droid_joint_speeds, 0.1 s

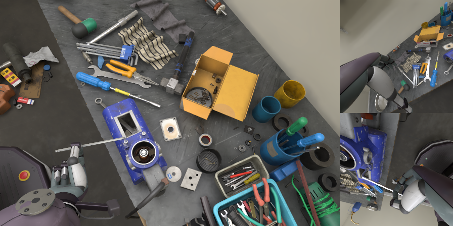R joints 23 11 18 105 29 58 93, 554 -162 142, 36 93 -10, -15 -5 -99, 0, tips 18 38 121, 17 51 122, 7 38 65, -9 37 58, -23 36 52. L joints -20 11 6 82 -36 63 29, 611 174 333, 0 0 -100, -100 0 0, 114, tips 15 24 137, 21 -109 141, 4 -109 140, -13 -110 136, -28 -111 118. Torso joints 279. Camera 622 -392 690, 26 33 -91, 87 -49 7

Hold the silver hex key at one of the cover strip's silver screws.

[0.23, 0.32, 0.17, -0.47, -0.23, 0.60, -0.31, 1.00, 0.000, 0.000, 0.000, 0.000, 0.000, 0.000, 0.000, 0.000, 0.000, 0.000, 0.000, 0.000, 0.000, 0.000, 0.000, 0.00, 0.00, 0.00, 0.00, 0.00, 0.00, 0.00, 0.00, 0.000, 0.000, 0.000, 0.000, 0.000, 0.000, 0.000, 0.000, 0.000, 0.000, 0.000, 0.000, 0.000, 0.000, 0.000, 0.000]
